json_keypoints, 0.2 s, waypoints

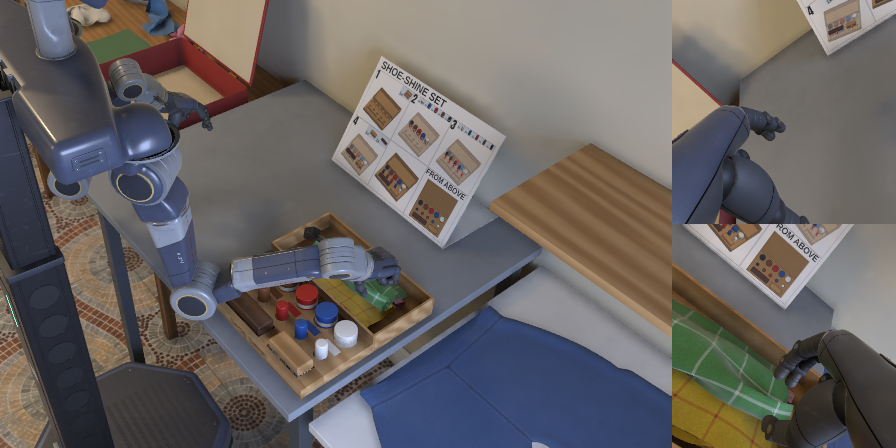R 465 -393 81, 12 7 -99, 98 16 13, 37, tips 15 21 124, 24 73 125, 6 73 125, -10 41 66, -21 39 59. L 322 145 187, 5 0 -100, -97 -23 -5, 96, tips 15 12 123, 24 -106 124, 6 -106 125, -10 -40 66, -21 -39 59. Base. Camera -294 -1252 1290, 45 59 -67, 82 -58 4
{"right": {"points": [450.8, -401.0, 199.4, 437.3, -397.2, 76.8, 493.4, -388.0, 84.3], "thumb": [15.1, 20.7, 124.1], "index": [23.6, 73.1, 125.0], "middle": [6.5, 72.9, 124.9], "ring": [-9.8, 40.5, 66.2], "little": [-20.9, 38.7, 59.3]}, "left": {"points": [316.1, 144.9, 306.7, 266.1, 131.6, 183.9, 378.9, 158.0, 189.9], "thumb": [14.8, 12.2, 123.0], "index": [24.2, -106.0, 124.1], "middle": [6.2, -106.1, 125.4], "ring": [-10.0, -39.8, 66.4], "little": [-21.4, -38.9, 59.4]}, "base": [0.0, 0.0, 0.000]}

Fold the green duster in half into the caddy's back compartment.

{"right": {"points": [454.6, -401.3, 181.1, 440.8, -397.7, 58.5, 496.9, -388.2, 65.9], "thumb": [15.2, 20.3, 124.1], "index": [23.7, 73.2, 125.1], "middle": [6.4, 73.1, 125.0], "ring": [-9.9, 40.4, 66.8], "little": [-20.7, 38.7, 59.3]}, "left": {"points": [315.8, 144.7, 307.1, 266.0, 131.5, 184.2, 378.9, 157.1, 190.3], "thumb": [14.9, 11.7, 122.9], "index": [24.2, -105.9, 124.1], "middle": [6.1, -106.0, 125.3], "ring": [-10.1, -39.8, 67.0], "little": [-20.6, -39.0, 58.9]}, "base": [-0.2, -0.2, 0.000]}
